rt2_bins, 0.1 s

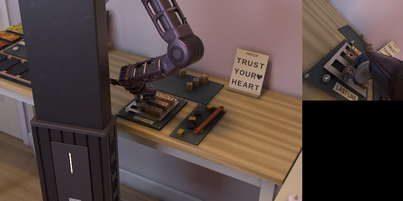R 123 -171 860, 2 -2 -100, 96 -29 2, 17, tips 14 19 104, 14 60 105, 6 38 53, -9 36 47, -18 35 43. Base. Camera -1359 -616 1858, 81 23 -53, 27 -96 -1

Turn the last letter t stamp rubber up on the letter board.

0 128 128 132 128 128 128 200 128 128 128 127 129 128 128 128 128 128 129 127 128 129 127 128 128 128
